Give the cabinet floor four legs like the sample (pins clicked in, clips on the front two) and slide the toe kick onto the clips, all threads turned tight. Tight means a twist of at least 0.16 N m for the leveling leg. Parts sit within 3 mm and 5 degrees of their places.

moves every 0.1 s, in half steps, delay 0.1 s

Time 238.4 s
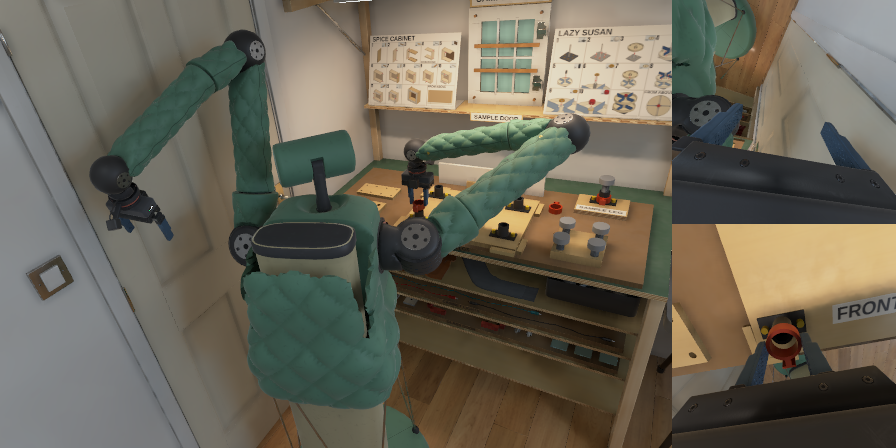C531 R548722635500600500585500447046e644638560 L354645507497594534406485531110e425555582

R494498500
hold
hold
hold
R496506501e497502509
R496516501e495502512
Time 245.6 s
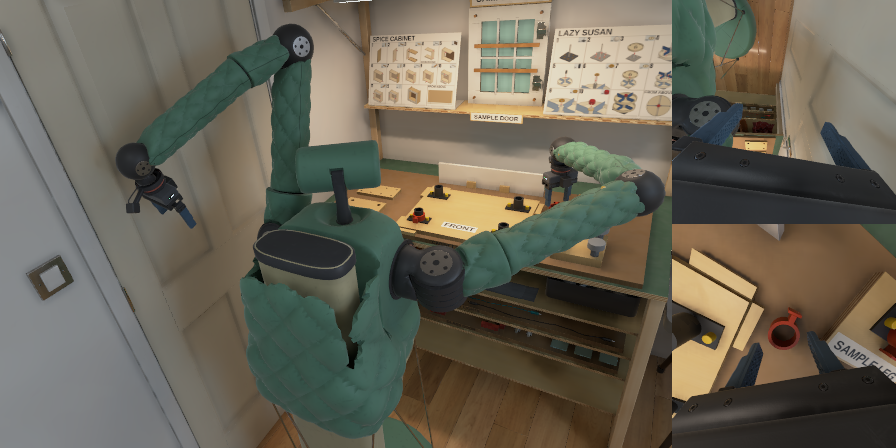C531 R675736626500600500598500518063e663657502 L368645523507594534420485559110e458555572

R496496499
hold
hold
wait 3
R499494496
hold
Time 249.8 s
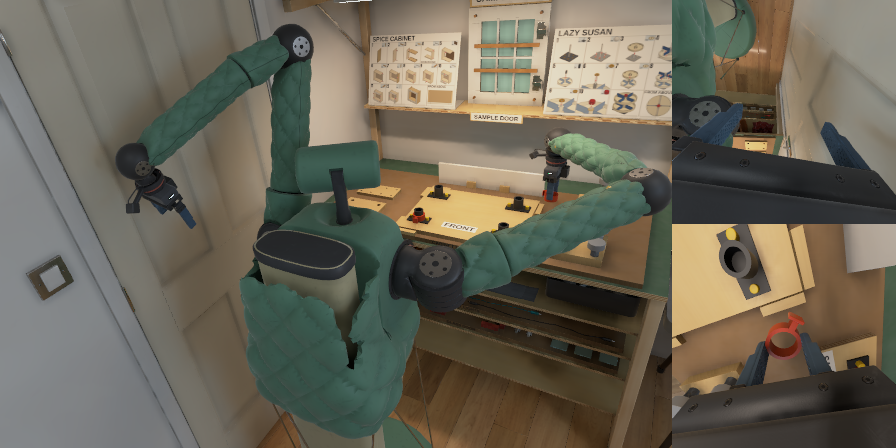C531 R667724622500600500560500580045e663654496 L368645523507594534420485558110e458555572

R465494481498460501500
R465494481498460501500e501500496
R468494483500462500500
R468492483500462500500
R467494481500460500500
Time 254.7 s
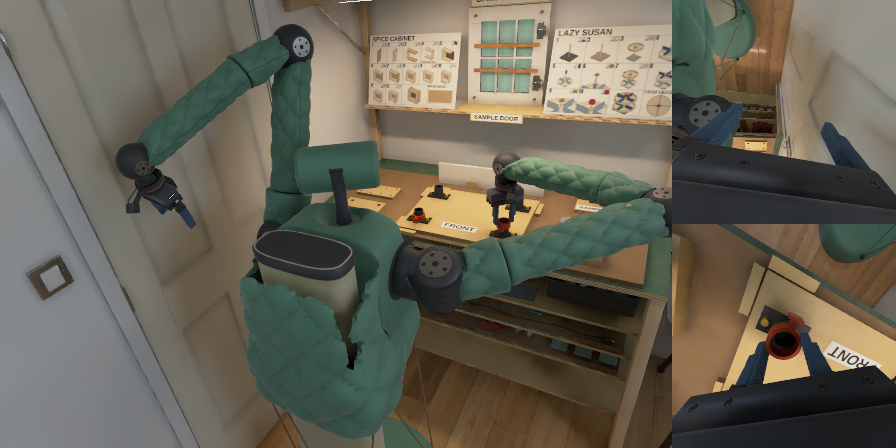C531 R614727592500600501401500489045e666659478 L367645523507594534420485558110e458555573

R498528499
R498530499
R498526499
R498520501
R498514501
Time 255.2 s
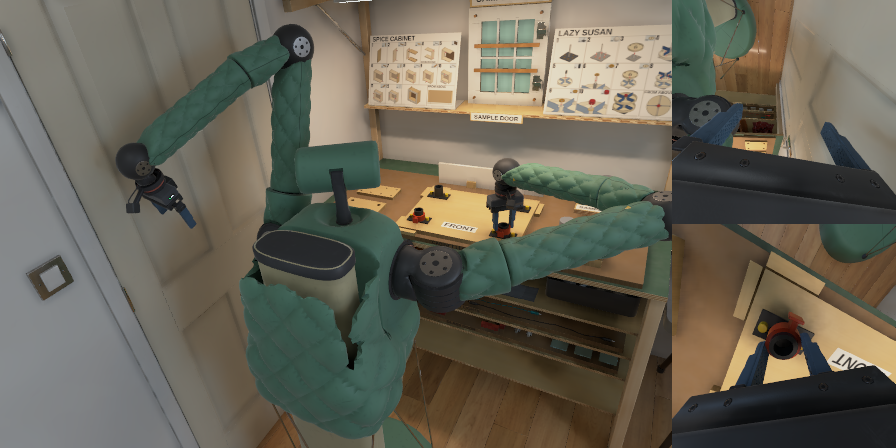C531 R614734592500600500401500489045e667662479 L368645523507594534420485558110e458555573

L496500499
R498500499
hold
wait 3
R496500501
hold
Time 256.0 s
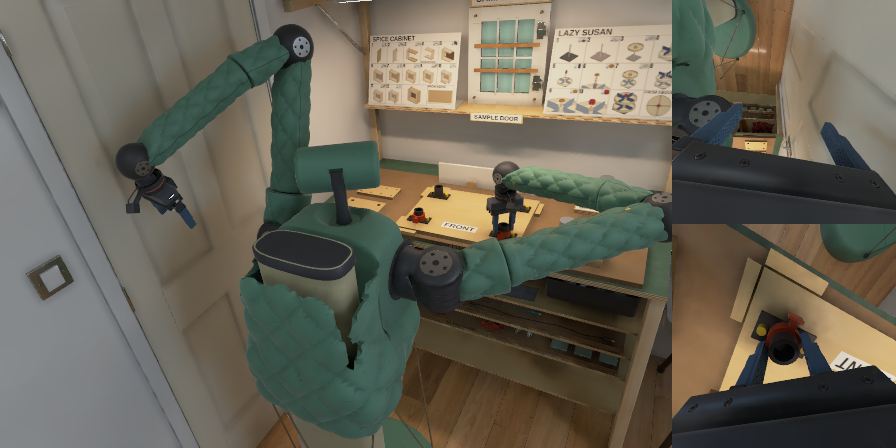C531 R614735592500600501401500490045e667663479 L368645523507594534420485558110e458555573

hold
hold
R498500499500500500514
hold
hold
hold
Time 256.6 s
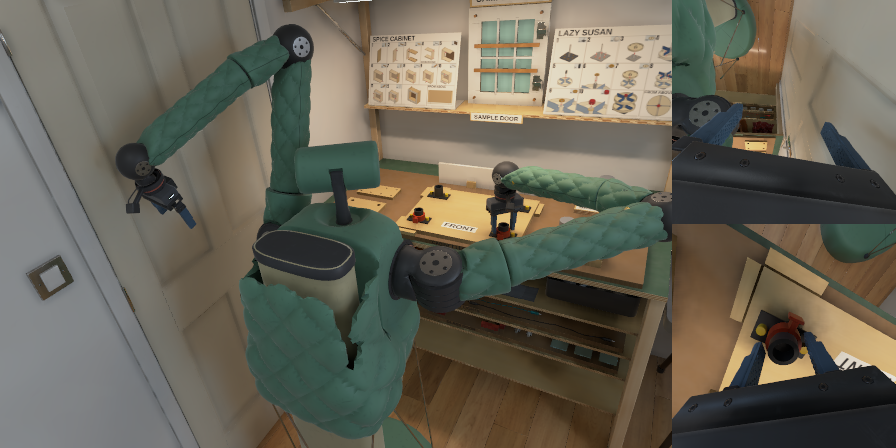C531 R614736592500600500401500489059e667663480 L368645523507594534420485558110e458555573

R498484499500504500505
R499462496500508500500
R507446489500518500500
R519442480500528500500e498480471
R529454470500534500500
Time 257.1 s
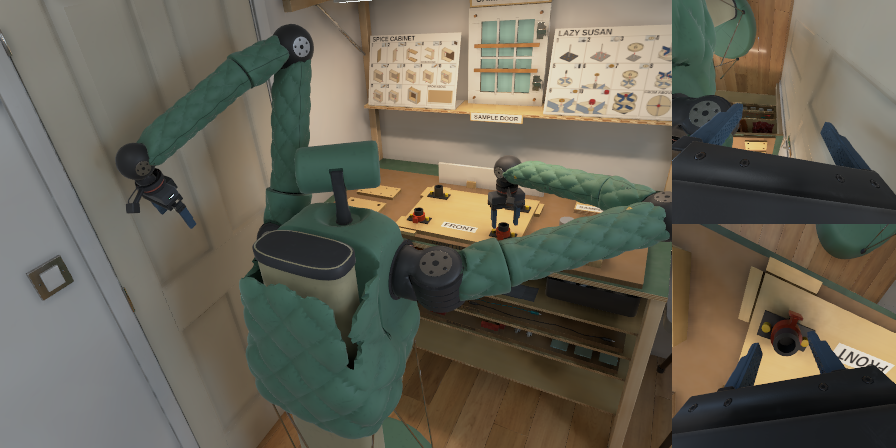C531 R616727590500600500400500502064e667660475 L367645523507594534420485559110e458555573

R539468463500536500500
R545482457500538500500
R549490454500538500500
R547494454500536500500e497508442
R547494454499536498500e497512442
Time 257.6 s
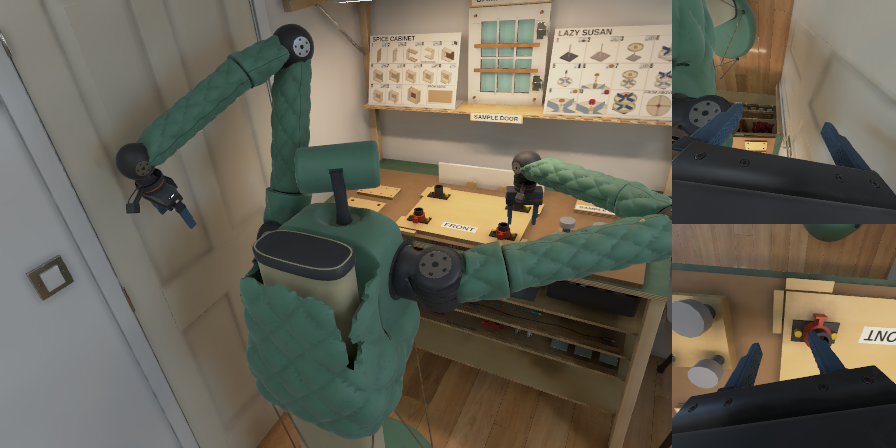C531 R627723580499600500405499531064e667661463 L368645523507594534420485558110e458555573

R547494454499538498500e496514445
R547496454500538500500e495520443
R549494454500538500500e493518444
R547494454500536500500e492516446
R547494454500534500500
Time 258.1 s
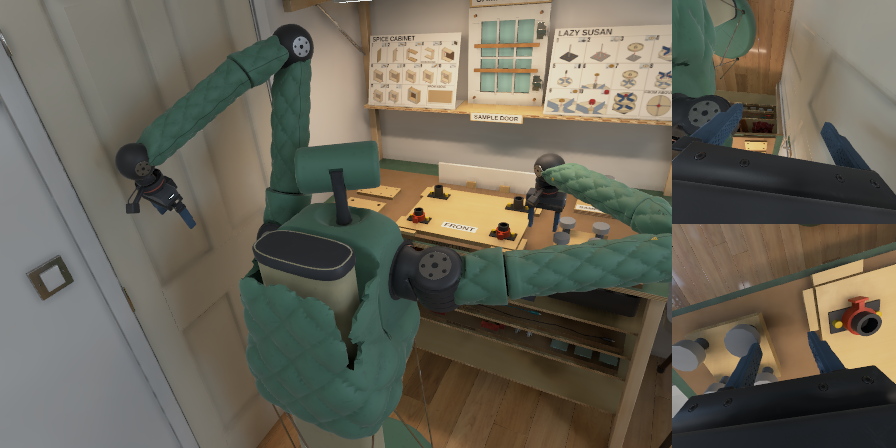C531 R640722569500600501421499561064e665665447 L368645523507594534420485558110e458555573

R543496457500530500500
R534496467499520498500
R522496477
R510496486
R504496493
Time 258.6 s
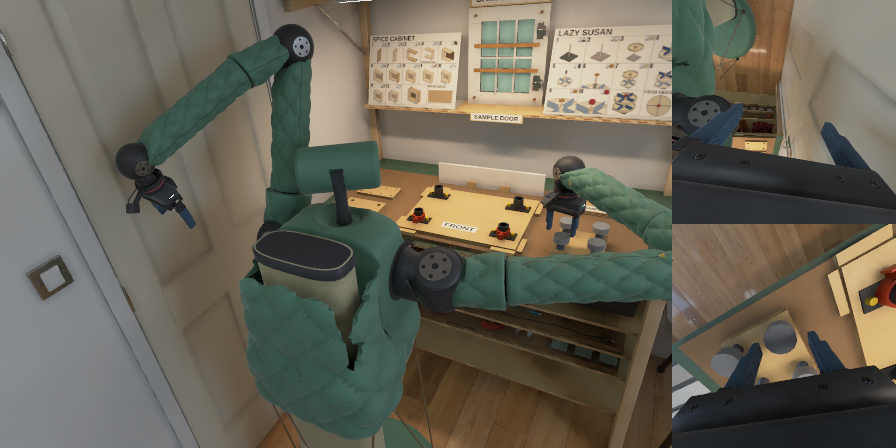C531 R649722560500600501433500575064e663669435 L368645523507594534420485558110e458555573

R499496498
hold
hold
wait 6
R498514499
R497530497
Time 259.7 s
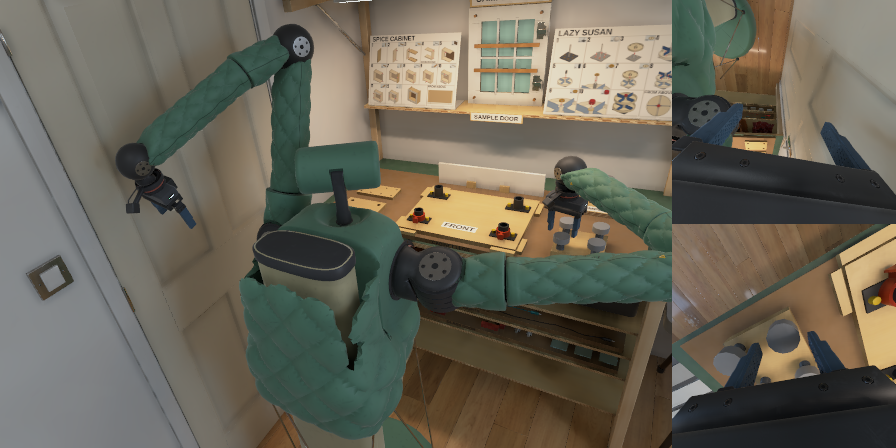C531 R650722559500600501433500574064e663669434 L368645523507594534420485558110e458555573

R497540497
R498536499
R498526501
R498514501500500500500
R498506499
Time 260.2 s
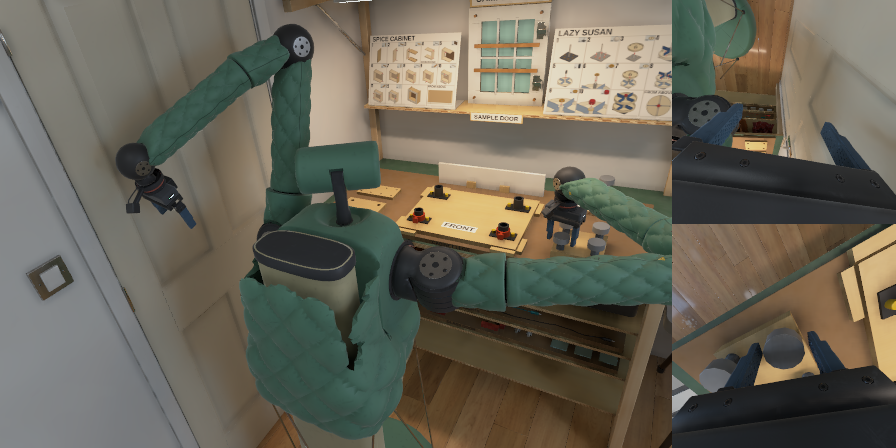C531 R650731559500600500433500574064e663672434 L368645523507594534420485558110e458555573

hold
hold
R496496499500500500460
R496496499500500500460
R498496501500500500460
R498496501
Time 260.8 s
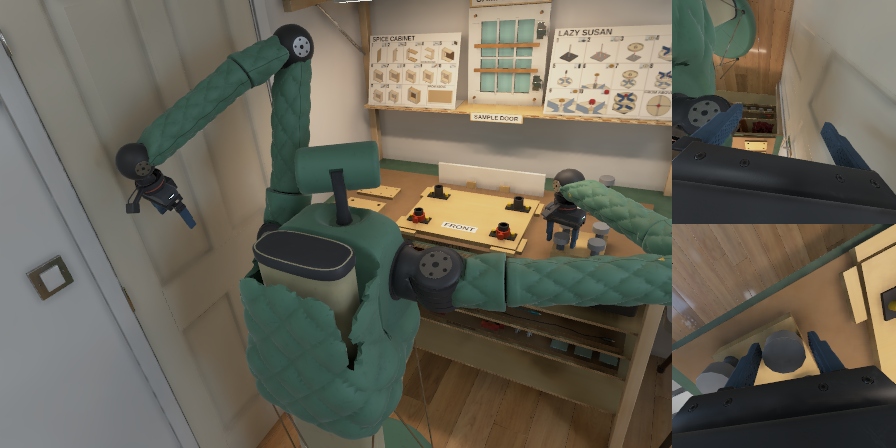C531 R650732559500600500433500574054e663672434 L368645523507594534420485558110e458555573

R498496499500500500460
R498496499500500500490
R498496499500500500490
R496496499500500500490
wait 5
R498478501e500486506
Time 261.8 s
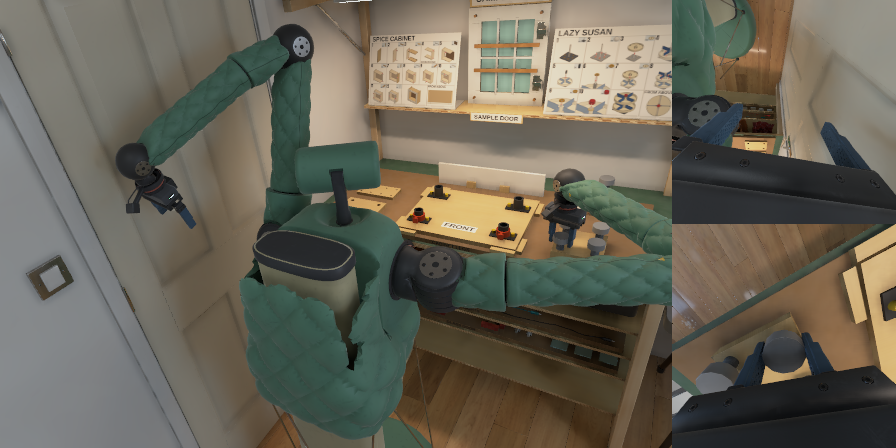C531 R650732559500600500433500574049e663672434 L368645523507594534420485558110e458555573

R498460501e500486506
R498448499e499488504
R496448499500498500500
R486434509500490500500
R472424519500480500500
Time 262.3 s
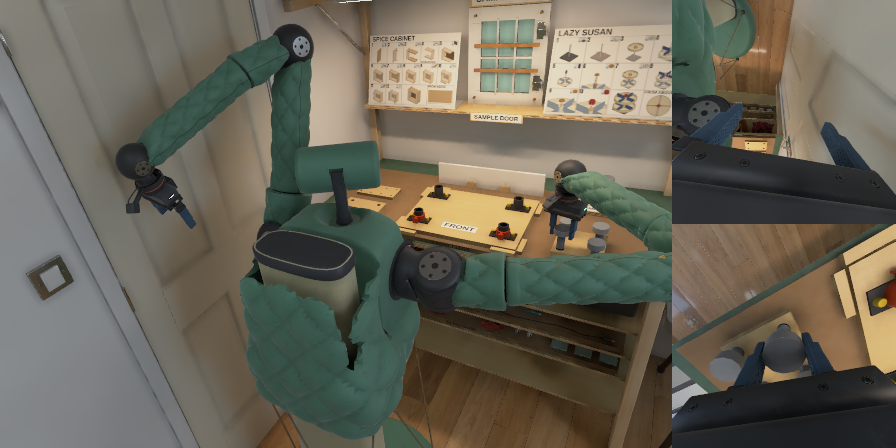C531 R650723559500600500433500574049e663669434 L367645523507594534420485558110e458555573

R445438540499472498500
R421464556499468498500e512462574
R405486567500468500500e511458591
R407492566500470500500e509464591
R407496566500468500500e507470598
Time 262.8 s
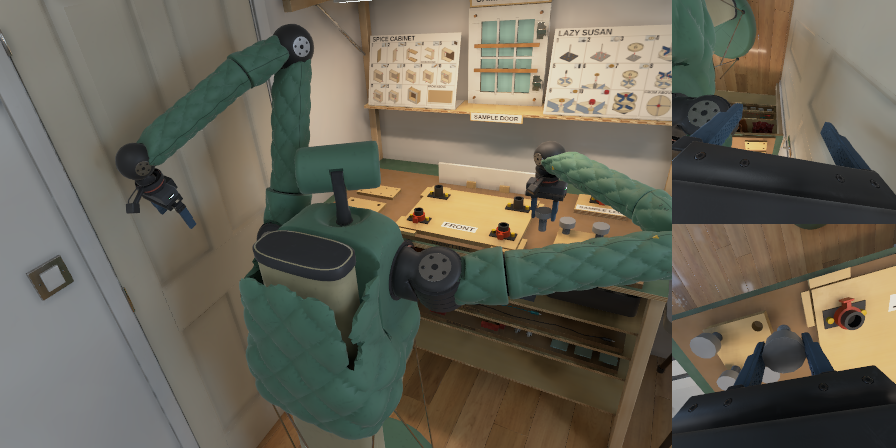C531 R633712572500600500416500554049e665659453 L367645523507594534420485559110e458555573

R407496566501468502500e503470599
R407498566501470502500
R405496567500470500500
R407496566502470499500e491478607
R405496567502468499500e487480609
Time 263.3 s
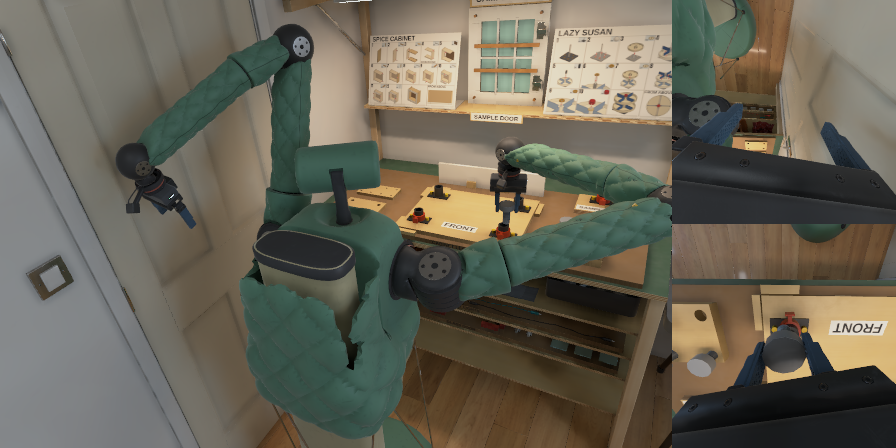C531 R609712590500600500404500529049e665652480 L368645523507594534420485559110e458555573

R409496565500468500500e481480610
R407496566500468500500e476482614
R405496567501470502500e472486613
R405498567501470502500e467490612
R405498567500468500500e463492612
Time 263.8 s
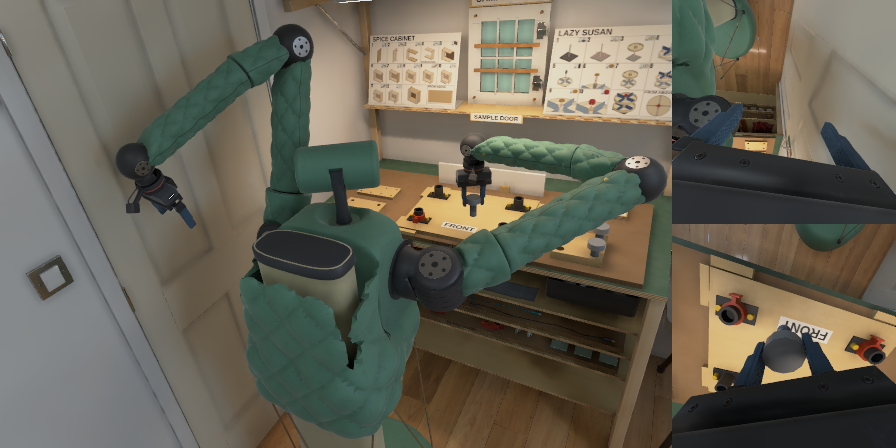C531 R588712605500600500400500504049e660647503 L367645523507594534420485559110e458555573

R407496566502468499500e458492609
R407496566502470499500e455496606
R409496565500470500500e451498605
R411498563500470500500e448502602
R416498559502472501500e450504589
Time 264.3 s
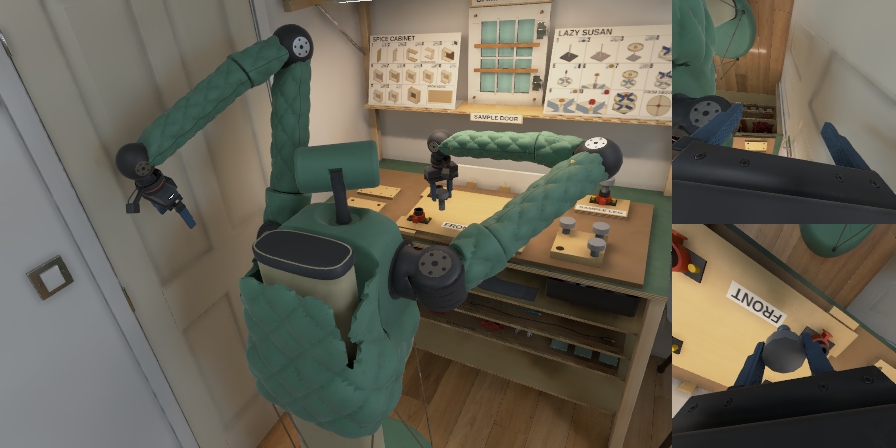C531 R562712625500600499404500473049e646644536 L367645523507594534420485558110e458555572

R427502549502478501500
R445506538500484500500
R465510523500492500500
R483512512
R494508502
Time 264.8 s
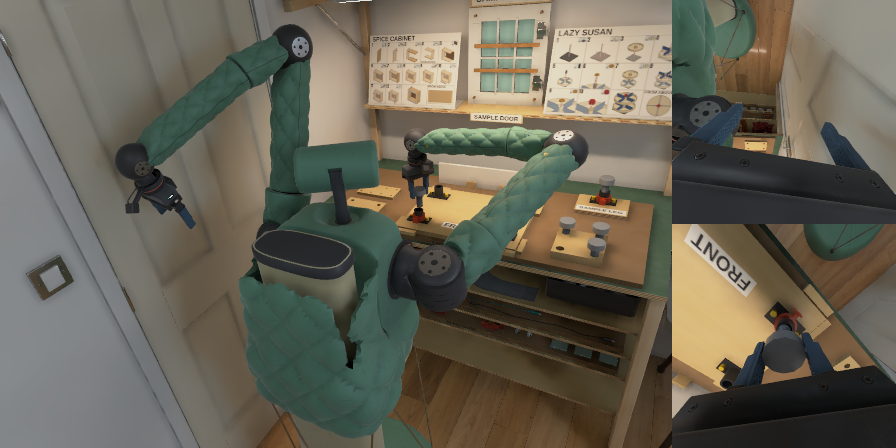C531 R547714636500600500409500459049e638646549 L367646523508594534420485559110e458555572

hold
hold
hold
hold
hold
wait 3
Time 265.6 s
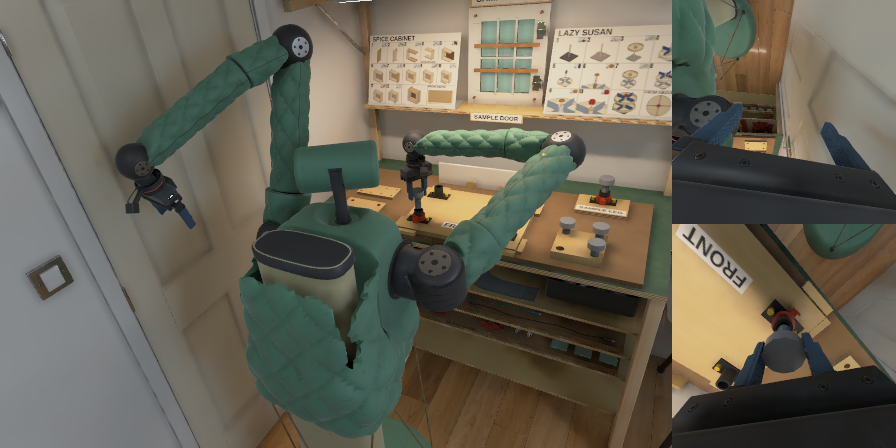C531 R547715636500600500409500459049e638646550 L367645523508594534420485558110e458555572

hold
hold
R501496498
R503496497
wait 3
R499504498
R499512498
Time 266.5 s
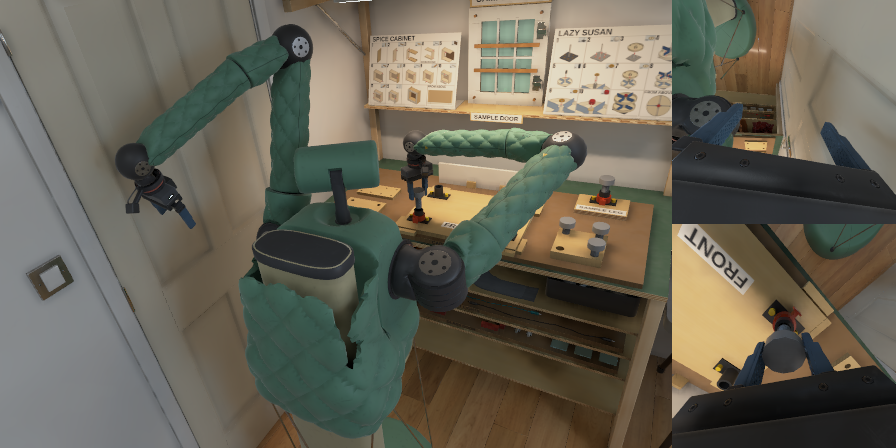C531 R548715636500600500409500459049e638646549 L367645523508594534420485559110e458555572

R500516500
R500514500
R499512498
R499510496
hold
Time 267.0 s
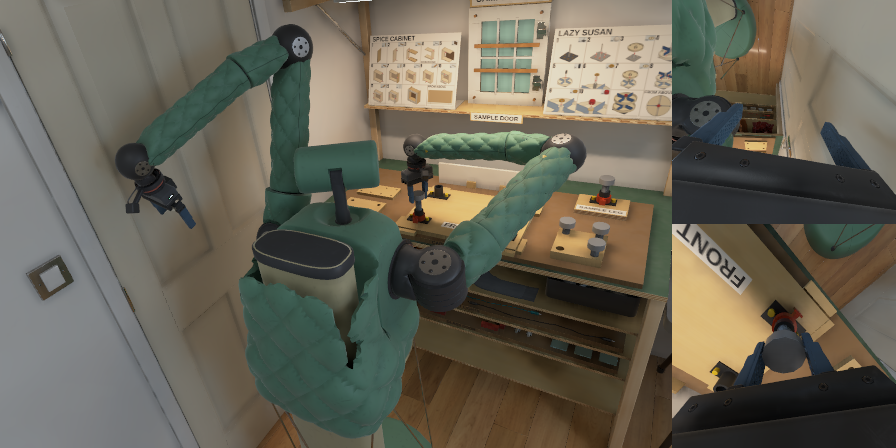C531 R548719636500600500409500459049e638648550 L367645523508594534420485559110e458555572

hold
R501502498500516500500e497496503
R501502498500536500500
R499504498500570500500
R499504498500598500500e490484503
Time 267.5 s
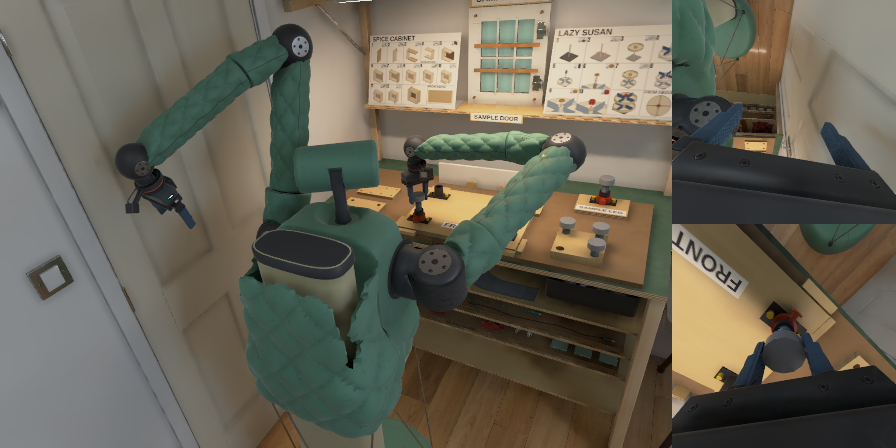C531 R548719636500600500405500470049e638647550 L367645523508594534420485559110e458554572

R499504498500614500500
R499504498500618500500e488474502
R499504498499618498500
R499504498500618500500e486472502
R499504498500620500500
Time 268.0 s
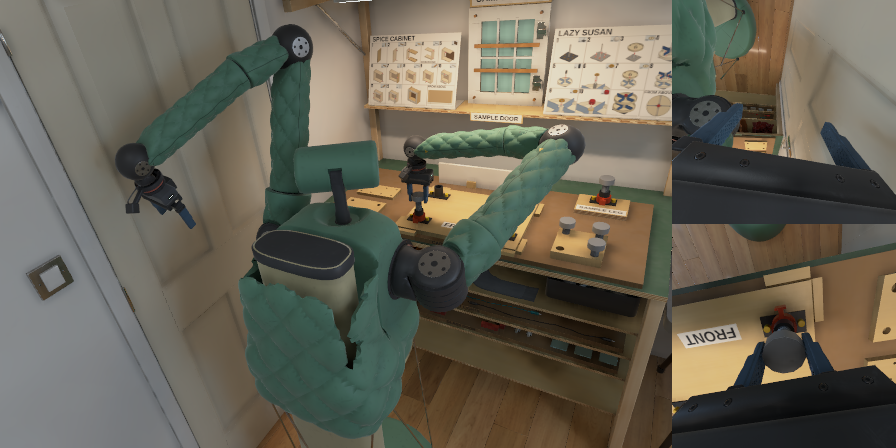C531 R548720636500600500427500568049e635639549 L367645523508594534420485558110e459555573

R501504498499618498500e484470503
R501504498500618500500
R501504498500620500500e482466501
R499504498500618500500
R499504496500620500500e476462503
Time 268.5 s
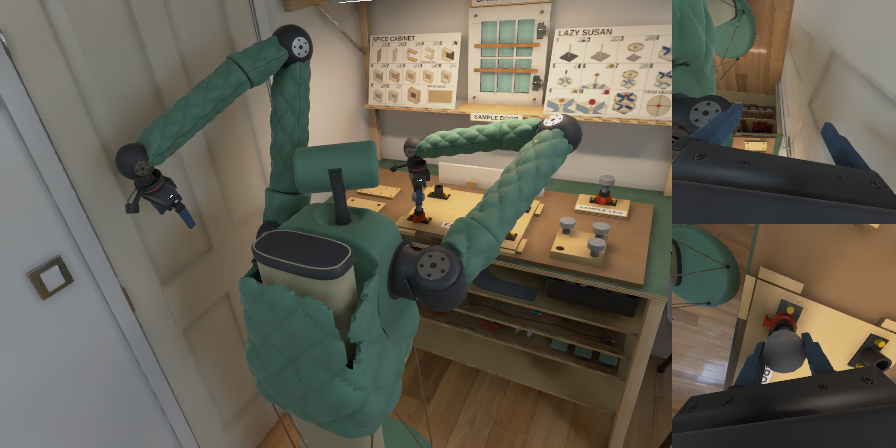C531 R548720636500600500511500599049e632631548 L367645523508594534420485558110e459555573

R499504496500616500500
R499504498498618501500e474460504
R501504498498620501500
R499504496500618500500
R499504496500618500500e465456502
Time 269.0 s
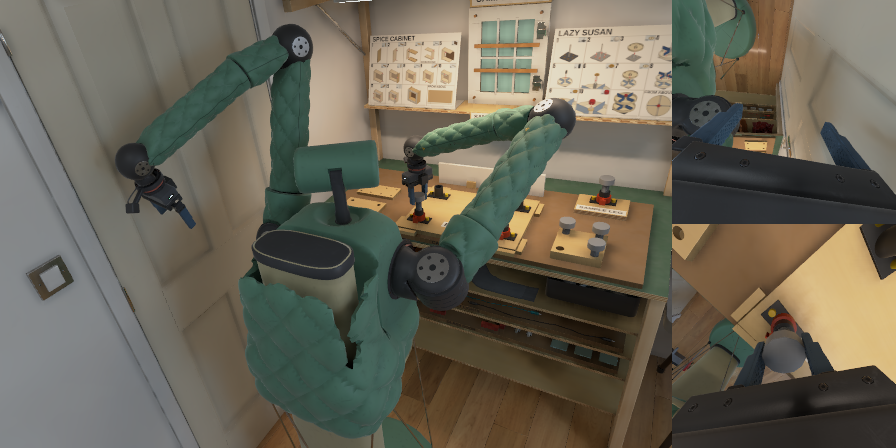C531 R548720636500600500591500541049e626620548 L367645523507594534420485559110e458555572

R499504496500618500500
R499504496500618500500
R499504496500618500500e456454505
R499504496500618500500
R499504496500618500500e443450505
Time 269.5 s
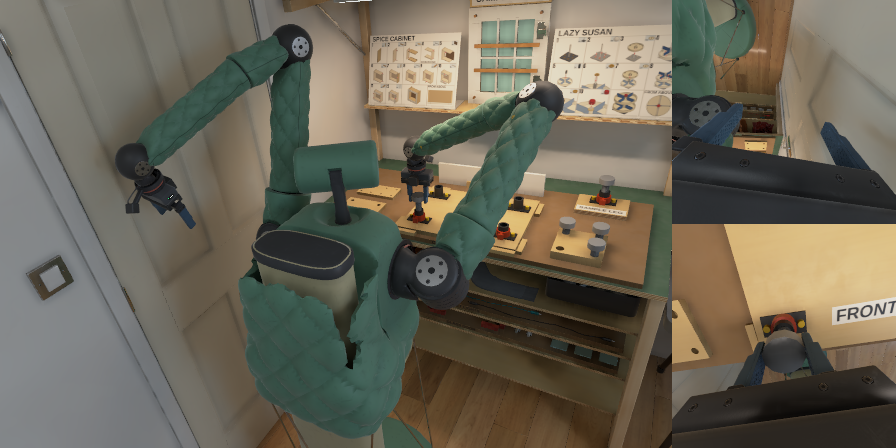C531 R548720636500600500581500441049e616606547 L367645523507594534420485558110e459555573

R499504498500618500500
R499504498500618500500
R499504498500618500500e425448508
R499504496500620500500
R499504496499616498500
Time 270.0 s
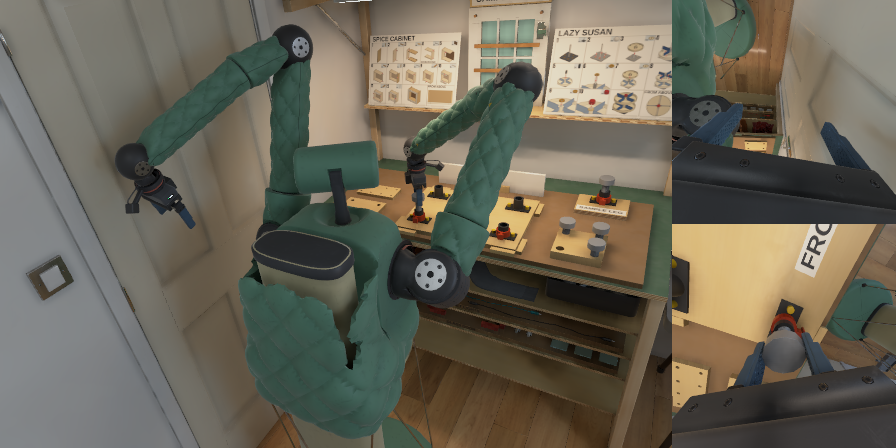C531 R548720636499600500479500402049e595589547 L367645523507594534420485558110e459555573

R501504498499608498500
R501502498499574498500
hold
hold
hold
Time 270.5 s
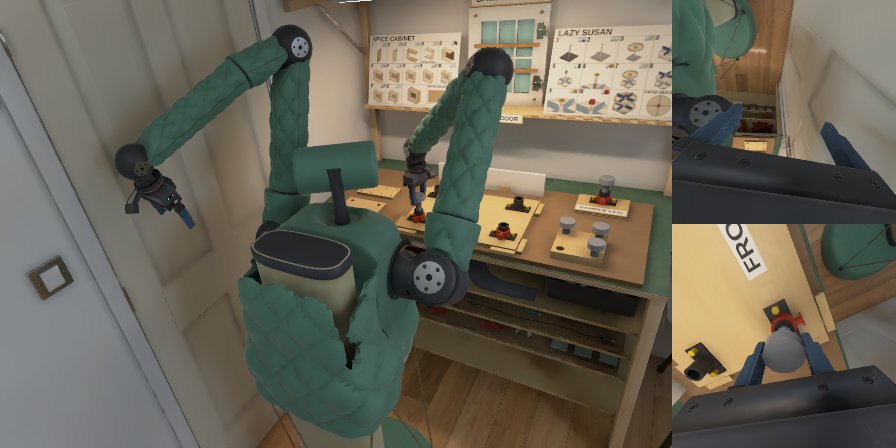C531 R548720636500600500426500432049e584582547 L367646523508594534420486559110e459555573

R501498498500500500500
hold
hold
hold
hold
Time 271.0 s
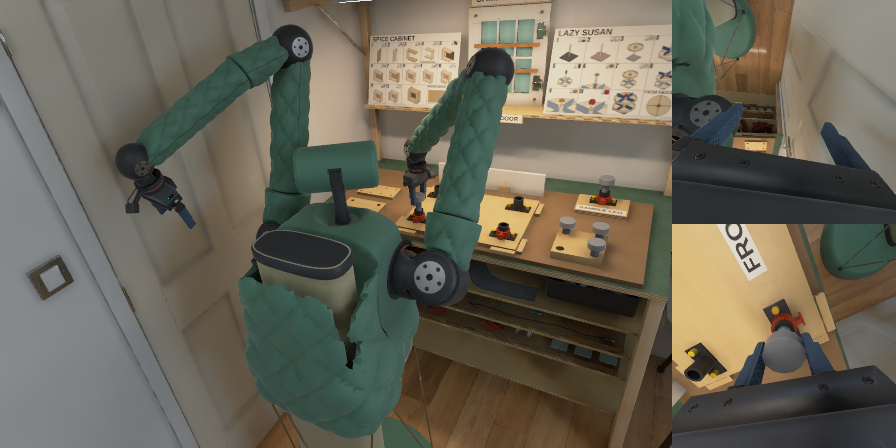C531 R548720636499600500426500432049e584582547 L367645523508594534420485558110e459555573

R501496498
hold
hold
R501496496500500500511
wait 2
R499498498
R499500498499490498500
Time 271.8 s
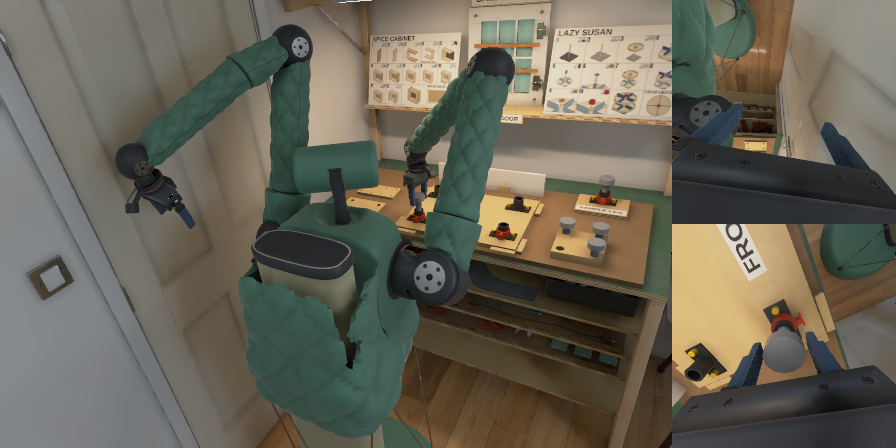C531 R548720636499600500426499432060e584582547 L367645523508594534420485559110e459555572

R501502498499452498500
R503502495500412500500
R503502495500392500500
R503498497500388500500
R499496498501388502500
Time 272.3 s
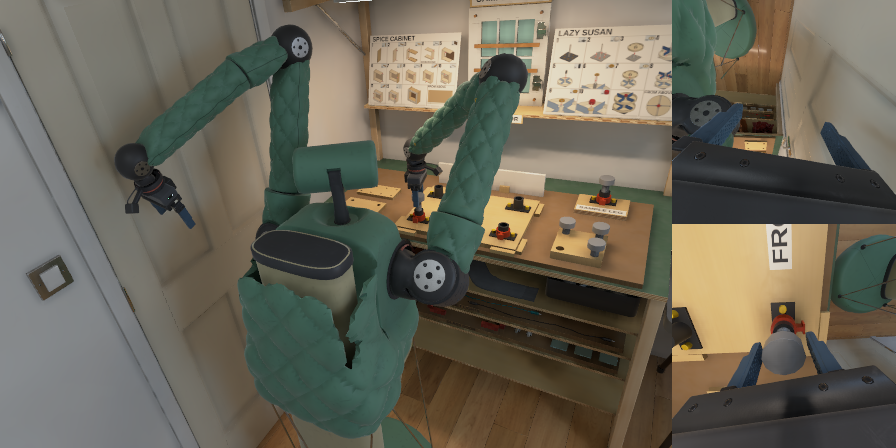C531 R548721636500600499470500405060e595589547 L367645523508594534420485559110e459555573

R499496498501388502500
R499498496500390500500
R499498498502390499500
R499498498501386502500e554562506
R501496498501386502500
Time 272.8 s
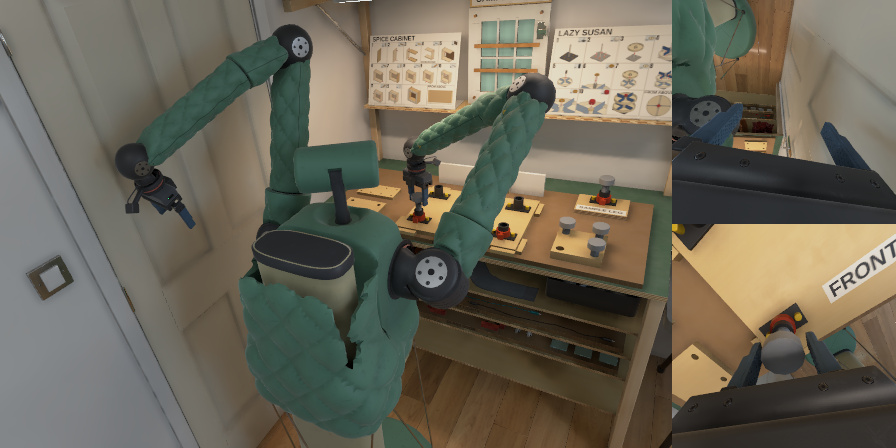C531 R548721636500600500572500430060e616606547 L367646523508594534420485559110e458555572

R499496496500388500500
R499498496500388500500
R499498498500388500500e536556508
R501498498500390500500
R499496498500388500500e529550506
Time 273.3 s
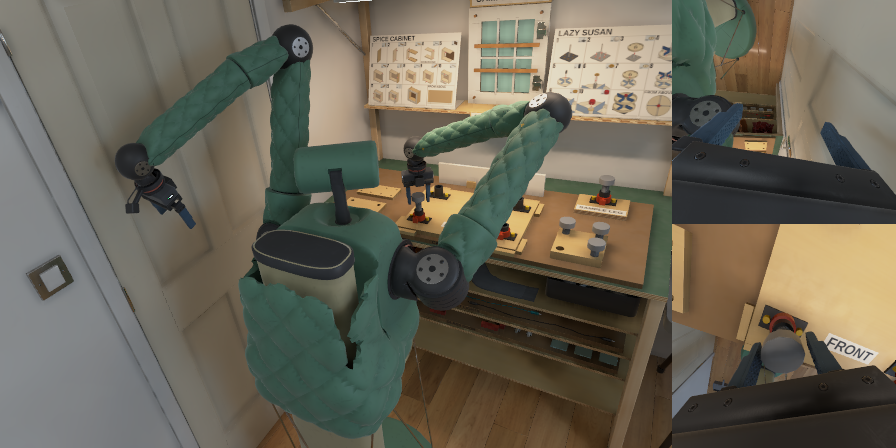C531 R548720636500600500597500524060e626620548 L367645523508594534420485559110e458555572

R499498498501388502500
R499496498501386502500e525548507
R501498496500388500500
R499496498500390500500
R499500496500386500500e517546507
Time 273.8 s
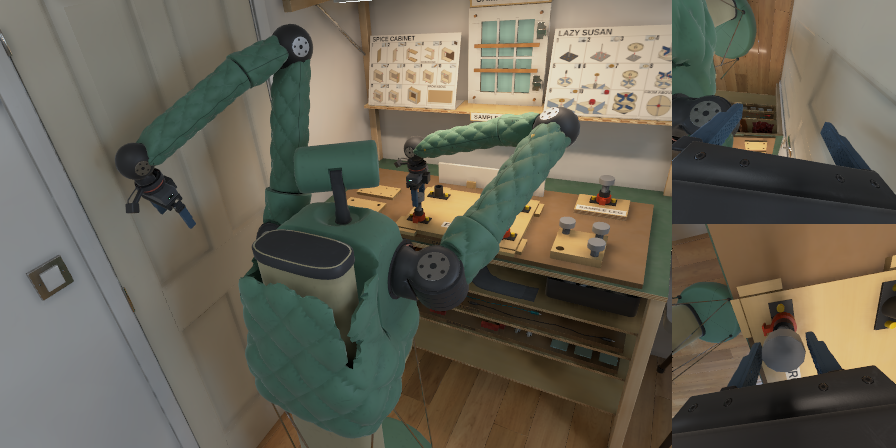C531 R548720636500600500542500591060e631628548 L367645523508594534420485559110e458555572

R499498498500386500500
R499496498500388500500e512538507
R499498498500386500500
R499496498500386500500e514538504
R499498496500388500500
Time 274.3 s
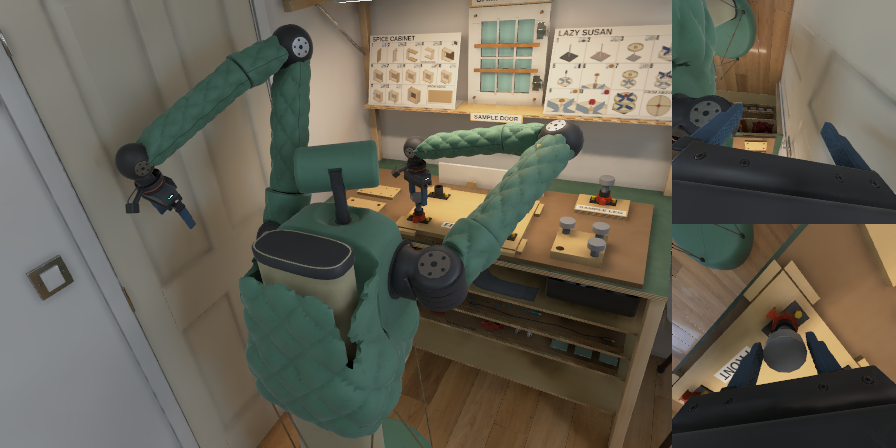C531 R548720636500600500445500584060e635638549 L367645523508594534420485559110e458555572

R499496498500398500500e508532506
R499498498500436500500
R499496498500476500500
hold
hold
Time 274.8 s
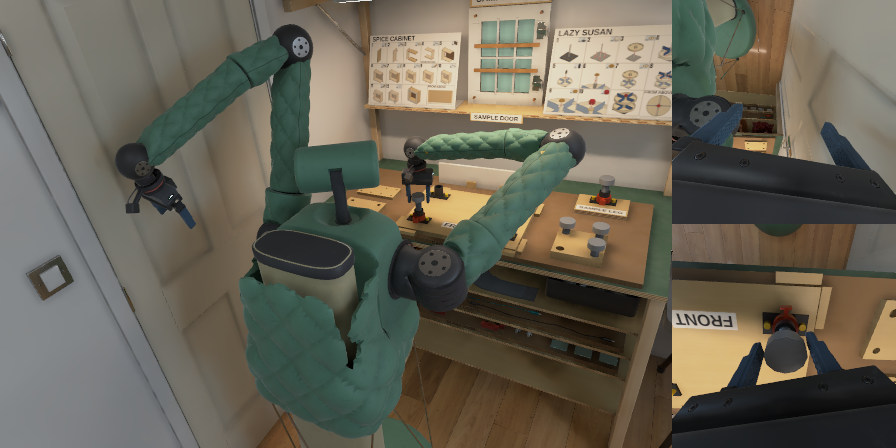C531 R548720636500600500405500530060e637644549 L367645523508594534420485559110e458555572

hold
hold
hold
R498498501
hold
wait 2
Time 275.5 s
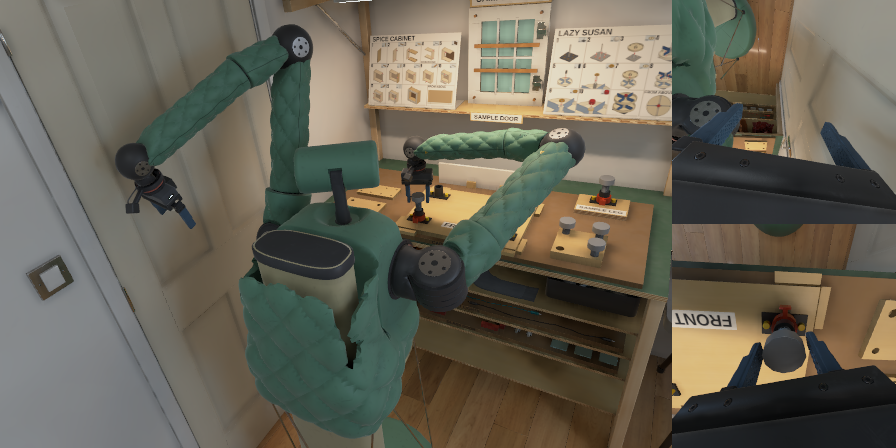C531 R548720636500600500405500530060e637644550 L367645523508594534420485559110e458555572

R499498496500500500460
R499498496500500500460
R499498498500500500460
R499496498500500500460
R499496498500500500490
R499496498500500500490
R499498498500504500490
R499500498500516500500
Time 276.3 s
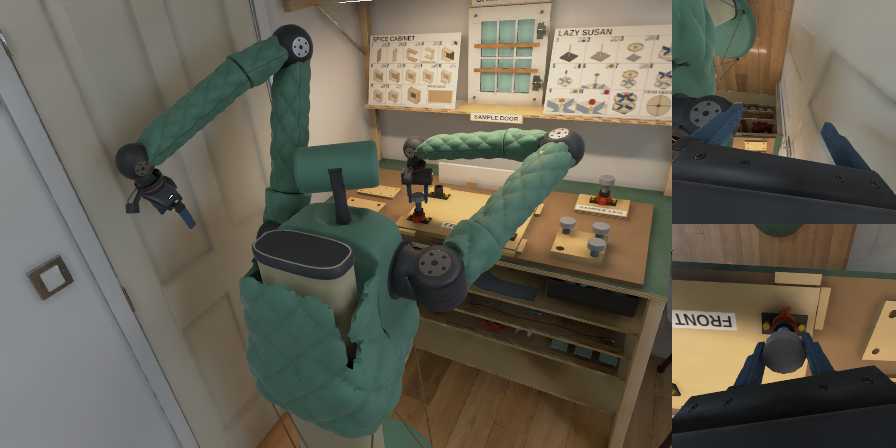C531 R548720636500600500405500531049e637644550 L367645523508594534420485559110e458555572

R499502498500538500500
R501502498500568500500e492486502
R501504498500596500500
R501504498500608500500
R499504498500610500500e488474502
